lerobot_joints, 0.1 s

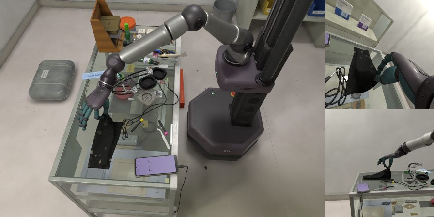R joints -27 55 1 52 53 36 -67, 672 452 819, 11 29 -95, 46 83 31, 35, tips 22 31 126, 20 39 110, 4 123 122, -14 121 116, -35 111 98. Torso joints 471. Camera 385 966 1631, 3 -58 -81, -100 -6 0
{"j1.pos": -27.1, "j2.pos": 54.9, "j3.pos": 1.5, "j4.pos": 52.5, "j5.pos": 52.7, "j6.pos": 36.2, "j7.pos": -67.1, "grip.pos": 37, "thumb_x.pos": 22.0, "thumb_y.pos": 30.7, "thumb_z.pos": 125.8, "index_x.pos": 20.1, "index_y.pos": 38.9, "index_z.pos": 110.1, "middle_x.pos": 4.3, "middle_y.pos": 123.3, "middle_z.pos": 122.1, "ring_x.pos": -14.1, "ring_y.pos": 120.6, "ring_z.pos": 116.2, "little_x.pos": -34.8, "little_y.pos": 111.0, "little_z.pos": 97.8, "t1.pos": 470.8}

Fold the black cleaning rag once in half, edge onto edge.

{"j1.pos": -24.8, "j2.pos": 57.0, "j3.pos": 2.6, "j4.pos": 48.8, "j5.pos": 54.3, "j6.pos": 43.1, "j7.pos": -61.3, "grip.pos": 21, "thumb_x.pos": 21.6, "thumb_y.pos": 34.4, "thumb_z.pos": 125.1, "index_x.pos": 19.2, "index_y.pos": 35.9, "index_z.pos": 107.6, "middle_x.pos": 4.3, "middle_y.pos": 123.3, "middle_z.pos": 122.1, "ring_x.pos": -14.2, "ring_y.pos": 120.8, "ring_z.pos": 116.1, "little_x.pos": -35.1, "little_y.pos": 110.8, "little_z.pos": 97.9, "t1.pos": 470.8}
